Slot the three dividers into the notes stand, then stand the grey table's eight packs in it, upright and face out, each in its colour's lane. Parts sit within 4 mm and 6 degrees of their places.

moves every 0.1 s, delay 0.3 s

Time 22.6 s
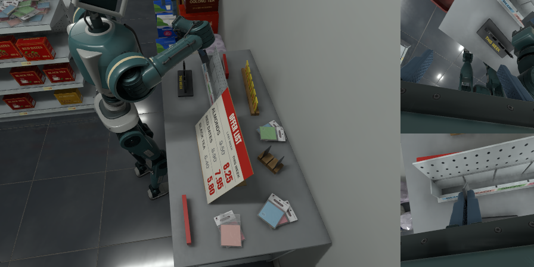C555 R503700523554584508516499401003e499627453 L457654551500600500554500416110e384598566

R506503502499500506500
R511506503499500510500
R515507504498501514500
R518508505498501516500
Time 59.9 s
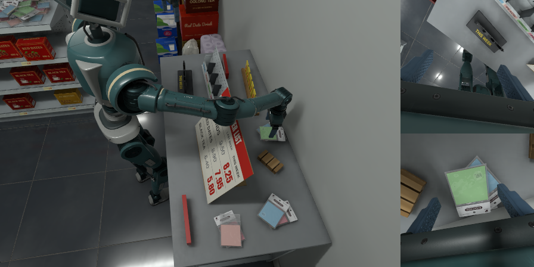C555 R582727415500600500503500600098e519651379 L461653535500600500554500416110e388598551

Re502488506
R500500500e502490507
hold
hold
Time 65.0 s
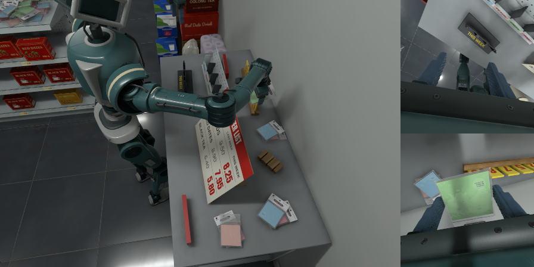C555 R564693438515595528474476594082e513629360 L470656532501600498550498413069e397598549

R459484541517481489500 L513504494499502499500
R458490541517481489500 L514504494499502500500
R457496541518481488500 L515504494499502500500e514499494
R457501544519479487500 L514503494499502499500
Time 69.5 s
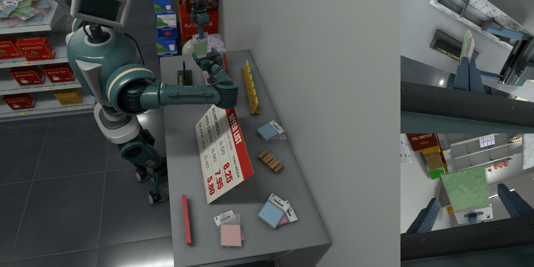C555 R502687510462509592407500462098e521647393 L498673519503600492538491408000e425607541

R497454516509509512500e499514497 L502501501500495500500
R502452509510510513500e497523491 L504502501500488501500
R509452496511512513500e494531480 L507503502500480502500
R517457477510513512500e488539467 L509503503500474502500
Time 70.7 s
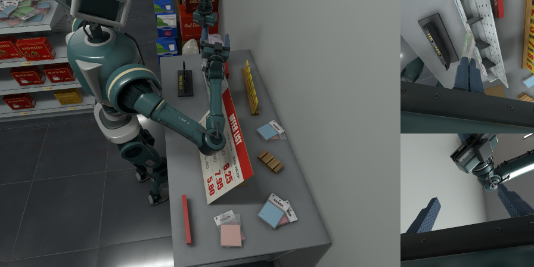C555 R516647488503473596404473495098e506675359 L504676521502600494588495454000e431606536

R508489443496502491500 L496502499500464502500
R504490448493497489500 L495502498500464502500e498499501
R500494454490491488500 L494503498500464502500e497499502
R494500466486485488500e479448491 L493503498500464502500e496500504
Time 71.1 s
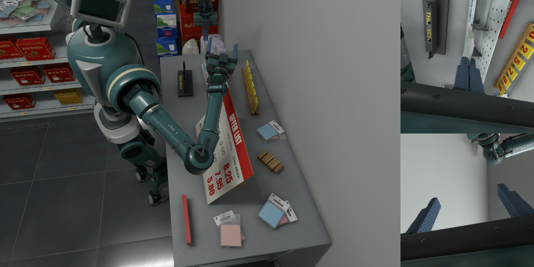C555 R523641460514471595403479508098e495661336 L504677521502600495600498510000e431607536

R490507479484479489500e495465502 L493502497500465502500e496498503
R488513491485478492500e509483509 L493503496500468501500e496496501
R490515498487480496500e515493512 L494503496500470501500e496495500
R491514501489483497500e517489515 L493502495500471501500e497499502
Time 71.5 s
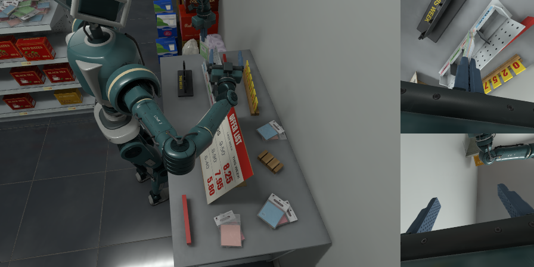C555 R523639442500484599400496499098e483632326 L502678521502600496581501558000e430606536

R492511502492487498500e514482516 L493502494500469501500e497498501
R494508503495490499500e511482515 L492504494500466502500e497498501
R497504502 L492504493500465502500e498499501
R499502500499498500500 L493504492500466501500e498497500
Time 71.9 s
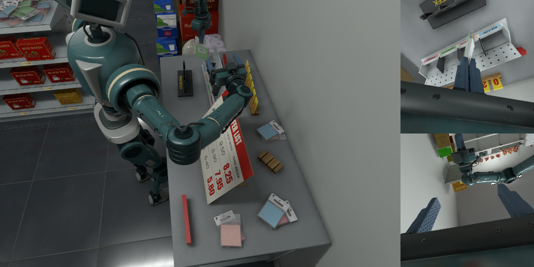C555 R519644440471504596404501471098e488626330 L499679519501600497548502588000e428605537

L494505491501465501500e499496498
L494506489501464501500e501498498
L496506489500464501500
L497507488500463501500e503498495
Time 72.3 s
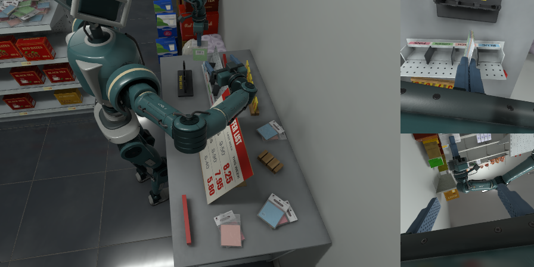C555 R517646441462509592407500462098e491621334 L496681516501600498501502600000e427604537

L499508488500464501500e505501495
L500509487500466501500e507500493
L503509487500465500500e509501492
L505510485501464500500e511504492
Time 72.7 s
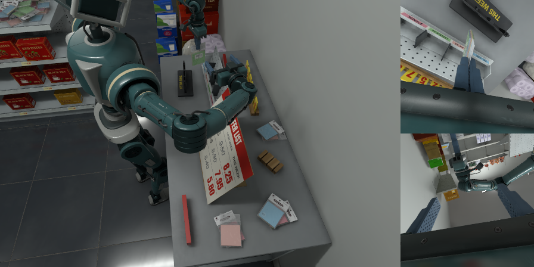C555 R517646441462509592408500462098e491621334 L494683512501600498457502590000e428603536

L507512484501465500500
L509512485500467500500
L511512485500468500500e515505486
L512513484500469500500e516511488
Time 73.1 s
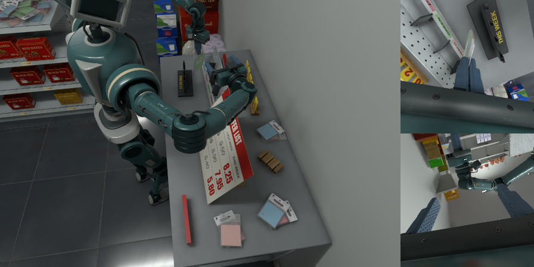C555 R517646441462509592407500462098e491621334 L495688506500600499415501552000e432604533

L515513484500470500500
L516514484500471500500
L515512486500474500500
L513511488500479500500
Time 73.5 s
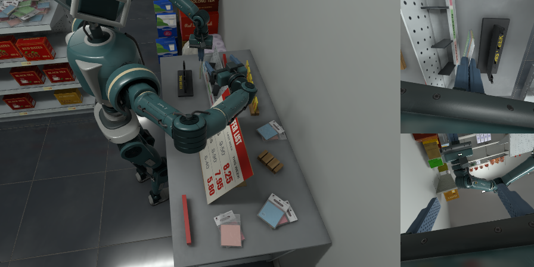C555 R517646441462509592407500462098e491621334 L499692500500600500401500513000e438606527

L510507492500484500500
L506505494500490500500
L503502497500495500500
L501501499
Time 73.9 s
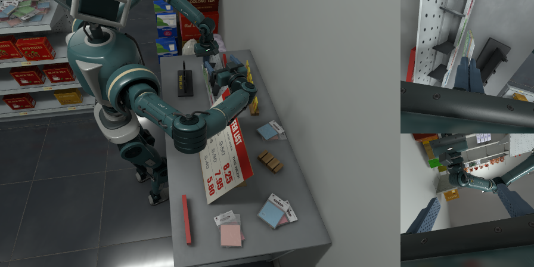C555 R517646441462509592407500462098e491621334 L505698494500600500403500474000e444610519

hold
hold
hold
hold
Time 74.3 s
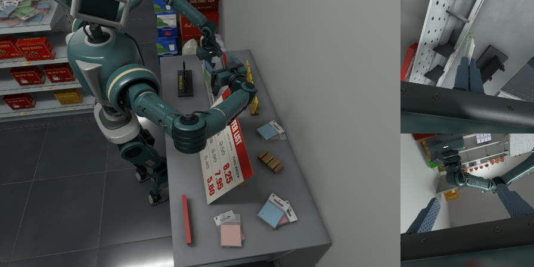C555 R517646441462509592407500462098e491621334 L508699492500600500408500462000e446611517

L502501500
L505502500
L510505500e506512500
L514507500e508519501
L515509500500501500500e509521499
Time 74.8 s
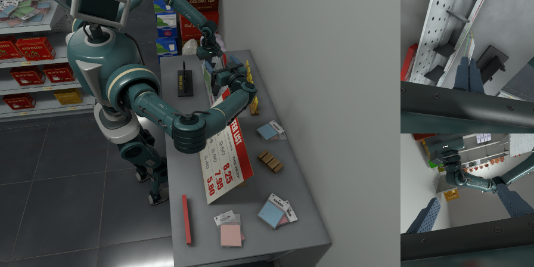C555 R517646441462509592407500462098e491621334 L508700492500600500408500462000e446611517

L515510500500503500500e509522498
L514510500500508500500e508523499
L513512501499512500500
L511513501499514500500
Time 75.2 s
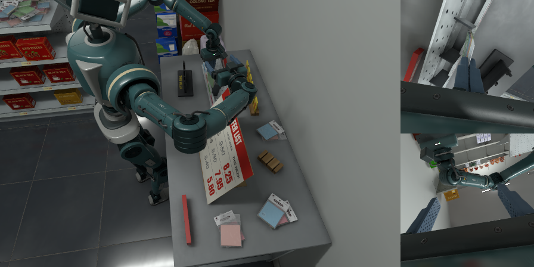C555 R517646441462509592407500462098e491621334 L513702492499600500407500462000e449618517

L509513501500513501500
L506514500500510503500
L505514501499506504500e506523493
L503513500499503503500e505522496
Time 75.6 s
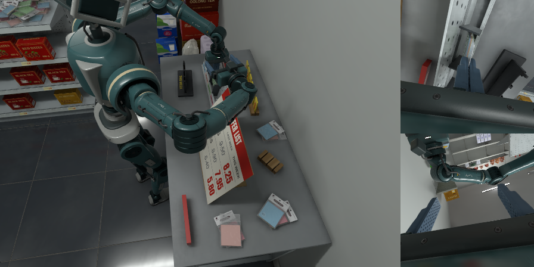C555 R517646441462509592407500462098e491621334 L519708492499600499402499479000e452627516

L502510501500500502500
L501507500500500501500
L500504500500500501500
hold
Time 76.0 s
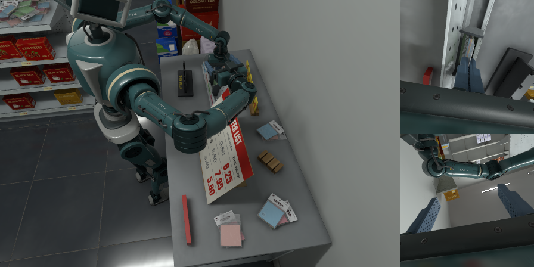C555 R517646441462509592407500462098e491621334 L520713493494600499401494487000e455636513

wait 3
R502499500500501501500
R506498500500503502500
R511496500500506503500
R515495500501508504500
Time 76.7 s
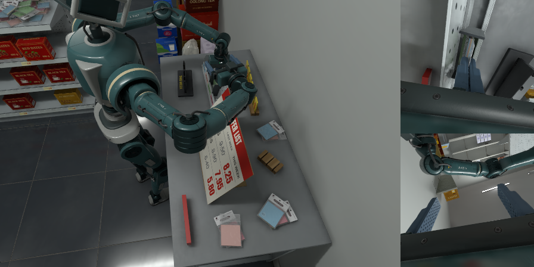C555 R517646441462509592407500462098e491621334 L520715493493600499401492487000e456638512

R518494499501510506500
R523492498501513508500
R527491496502515510500
R530491495503516511500
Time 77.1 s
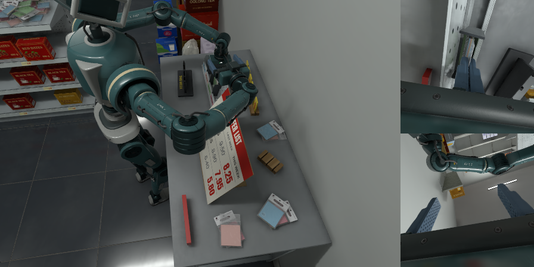C555 R520645441467508594405497467098e491621334 L520715493493600499401492487000e455638512

R534491493504517513500e494510492
R537490490504519515500e494513492
R540491488505520518500e494513492
R540492486507520520500e495514493
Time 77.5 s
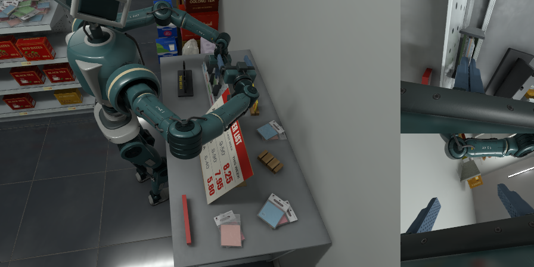C555 R532641439488501599402484488098e488623331 L520715493493600499401493487000e455638512

R541495484508520522500e496514494
R542497482509520523500e497515495
R542501481510520525500e498515496
R540505481511519527500e501518498
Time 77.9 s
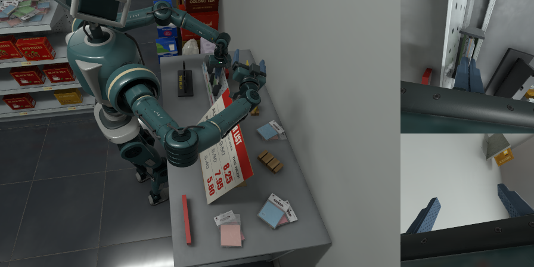C555 R548637434516494598409460513098e486628328 L520715493493600499401493487000e455638512

R537509482512518529500e502517499
R534512484513517530500e504515501
R531516486513516531500e506514503
R527519490513515531500e508515504
